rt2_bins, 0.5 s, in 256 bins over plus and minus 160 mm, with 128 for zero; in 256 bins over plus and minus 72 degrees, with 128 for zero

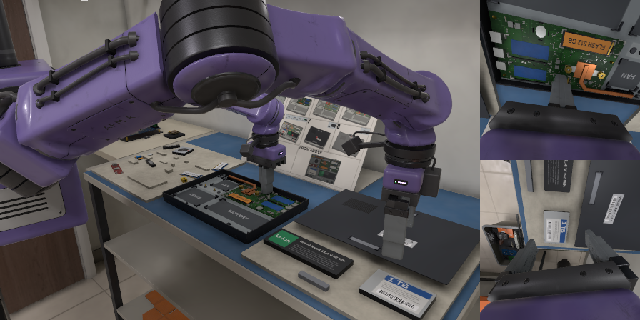R 555 -405 117, 0 -1 -100, 87 50 0, 94. L 576 21 29, 0 0 -100, -27 96 0, 0. Base. Camera 95 -742 445, 44 83 -35, 87 -48 -4

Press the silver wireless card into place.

0 128 127 128 128 128 128 0 128 129 139 128 127 128 176 128 128 128
